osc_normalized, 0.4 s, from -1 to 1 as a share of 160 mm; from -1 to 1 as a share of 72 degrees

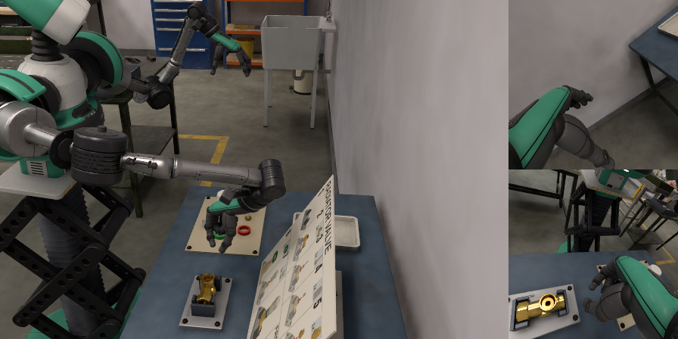R 496 -255 104, -15 -20 -97, -79 61 0, 6, tips 15 32 124, 16 62 124, 6 43 74, -10 40 65, -21 39 59. L 420 423 299, 0 0 -100, -100 0 0, 96, tips 15 12 123, 21 -106 124, 4 -106 125, -13 -107 122, -28 -104 102. Base. Camera 666 -1027 726, -10 87 -48, 99 11 0

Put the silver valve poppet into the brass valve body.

[0.033, 0.271, -0.011, 0.033, -0.008, 0.431, 0.81, 0.000, -0.014, 0.006, -0.004, 0.013, 0.006, 0.004, -0.001, 0.006, 0.000, 0.000, 0.000, -0.003, 0.001, 0.004, 0.000, 0.000, 0.000, 0.000, 0.000, 0.000, -1.00, 0.000, 0.000, 0.000, 0.000, 0.000, 0.000, 0.000, 0.000, 0.000, 0.000, 0.000, 0.000, 0.000, 0.000, 0.000, 0.000, 0.000, 0.000]
